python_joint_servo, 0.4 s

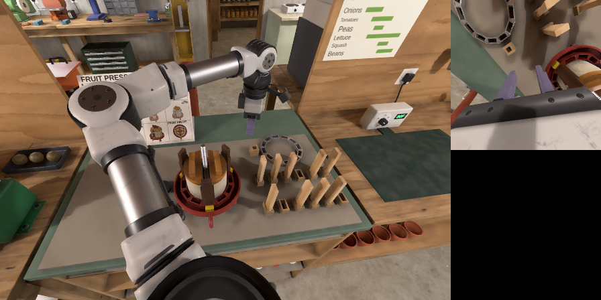R joints -32 109 86 97 71 92 42, 724 -160 1071, 0 1 -100, -95 30 0, 40. Torso joints 676. Base. Camera 250 -11 1469, 69 -10 -72, -14 -99 0
arm.servo_j([-0.564, 1.901, 1.505, 1.698, 1.239, 1.601, 0.730])
arm.gripper.move(0.040)
torso.move(0.676)
base.move(0.000, 0.000, 0.000)

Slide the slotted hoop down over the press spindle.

arm.servo_j([-0.350, 1.878, 1.655, 1.456, 1.259, 1.530, 0.196])
